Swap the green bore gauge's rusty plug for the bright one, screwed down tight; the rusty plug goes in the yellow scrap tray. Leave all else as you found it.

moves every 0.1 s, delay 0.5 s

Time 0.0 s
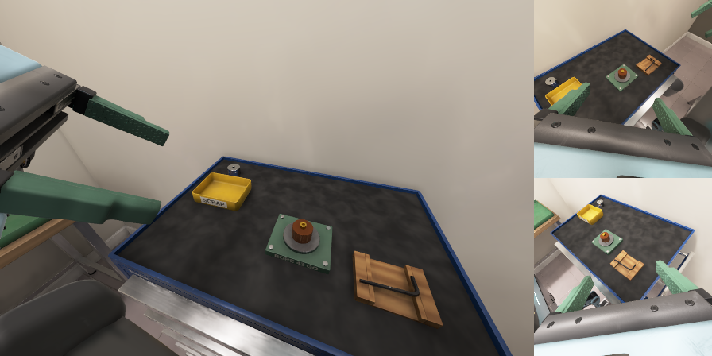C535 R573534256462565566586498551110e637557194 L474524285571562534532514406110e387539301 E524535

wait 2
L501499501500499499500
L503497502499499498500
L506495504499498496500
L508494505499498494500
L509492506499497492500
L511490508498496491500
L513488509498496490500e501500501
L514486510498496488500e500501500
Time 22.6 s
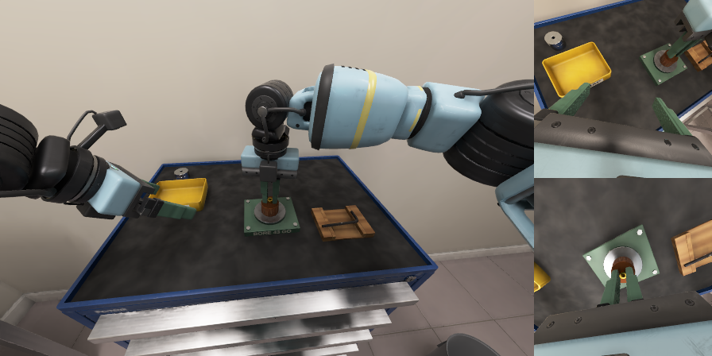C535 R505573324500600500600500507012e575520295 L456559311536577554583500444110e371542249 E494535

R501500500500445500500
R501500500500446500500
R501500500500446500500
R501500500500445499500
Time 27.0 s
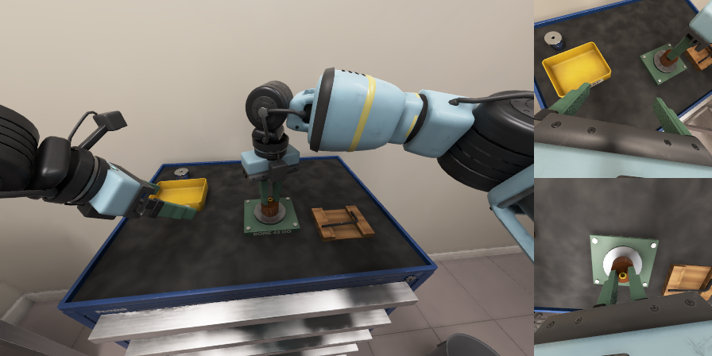C535 R505574324500600499598500519019e575521295 L456559311536577553583500444110e371542249 E494535

R500499500500555501500
R501501500500555500500
R500500500500540500500
R499500500500519500500
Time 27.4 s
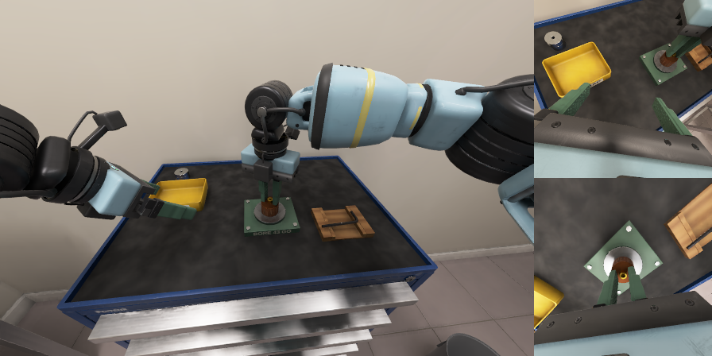C535 R505574324500600499581499442019e575518294 L456559311536577554583500444110e371542249 E494535

R500500500
hold
R501500500500499500481
hold
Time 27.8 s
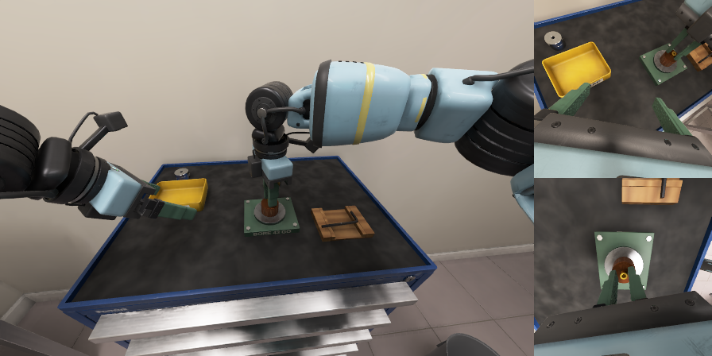C535 R505574324500600499521499402019e574514293 L456559311536577553583500444110e371542249 E494535

hold
hold
hold
R500500501500486500500
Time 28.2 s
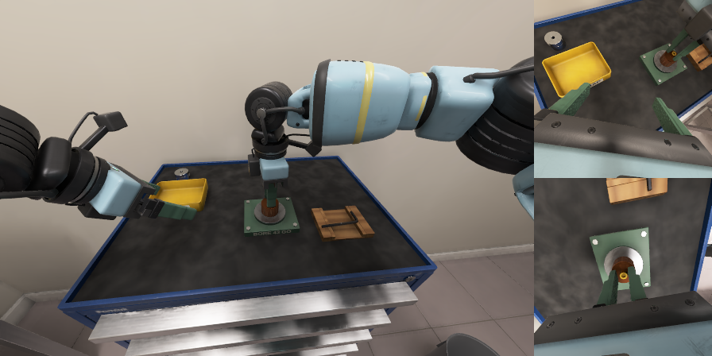C535 R505574324500600499516499401017e574514293 L456559311536577554583500444110e371542249 E494535

R500500501500464500500
R500500501500450500500e502506502
R500500500500446500500
R500500500500445499500
R500500500499445499500
R500500500499445500500
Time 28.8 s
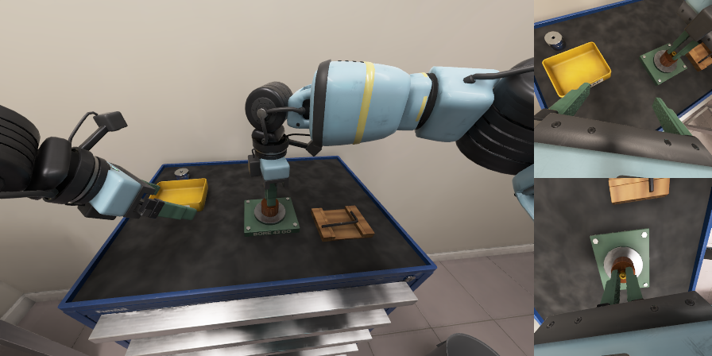C535 R505574324500600499525499403012e574515293 L456559311536577554583500444110e371542249 E494535

R500500500499446500500
R500500500500446500500
R500500500500445500500
R501500500500445499500e501505501
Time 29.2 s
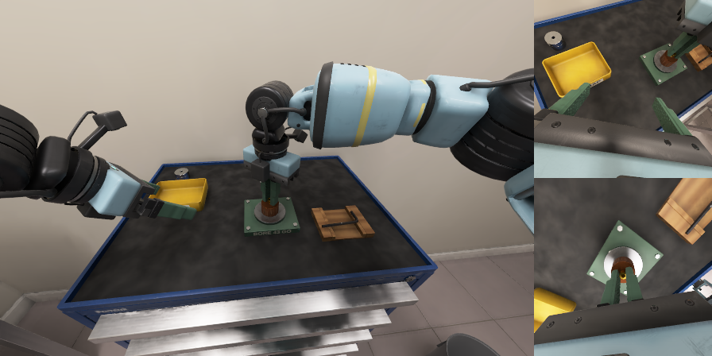C535 R505574324500600500591500458012e575519294 L456559311536577554583500444110e371542249 E494535

R501500500500445500500
R501500500500446499500
R501500500500446499500
R501500500499445499500
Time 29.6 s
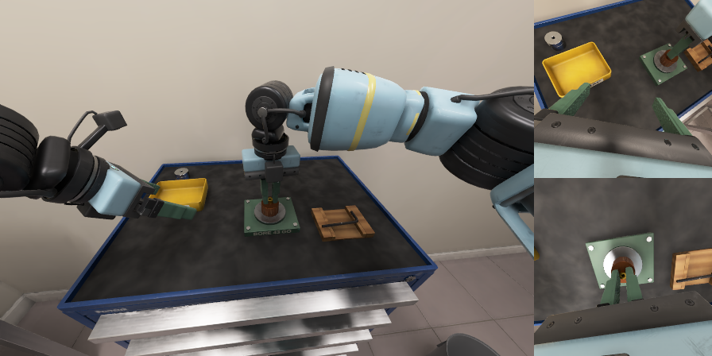C535 R505574324500600500593500537012e576523296 L456559311536577554583500444110e371542249 E494535

R501500500499445500500
R501500500500445500500e501504501
R501500500500445500500
R501500501500445499500
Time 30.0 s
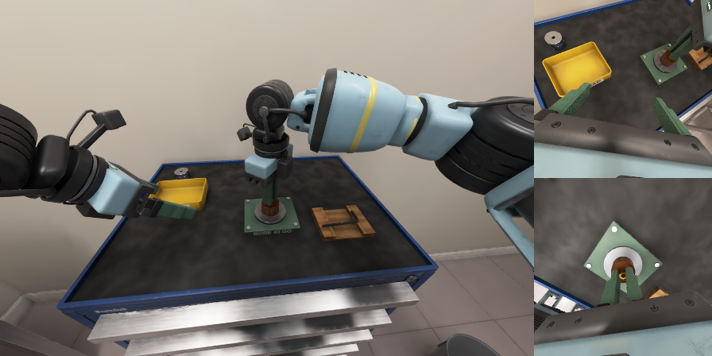C535 R505573324500600500537500593012e576526297 L456559310536577554583500444110e371542249 E494535

R501500501500445499500
R501500501500446499500
R501500501499446499500
R501500501499445499500
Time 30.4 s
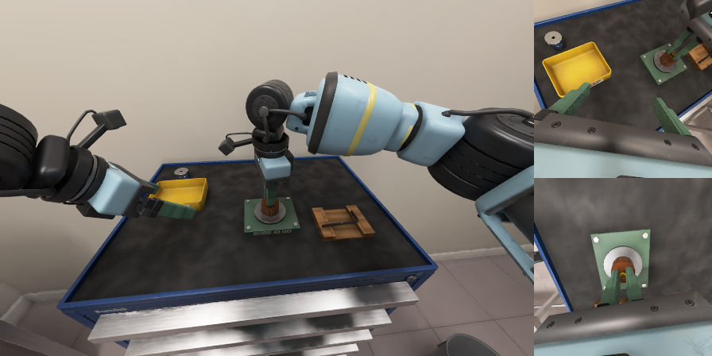C535 R505573323500600500466500594012e576528297 L456559311536577554583500444110e371542249 E494535

R501500501500445500500e500500501
R500500501500445500500
R500500501500446500500
R500500501500460500500
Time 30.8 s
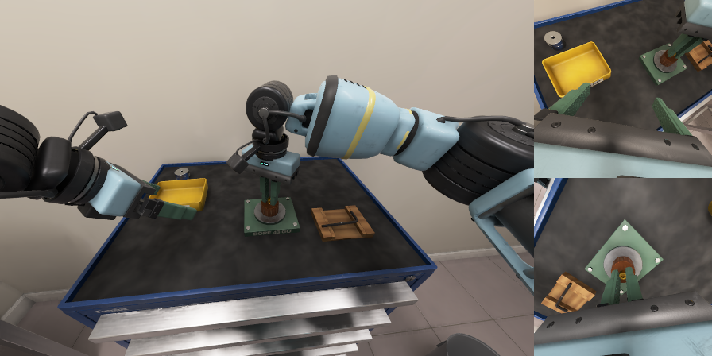C535 R505574324500600500408500540012e576531298 L456559311536577554583500444110e371542249 E494535

R500500501500481500500
hold
hold
R500500501500501500510
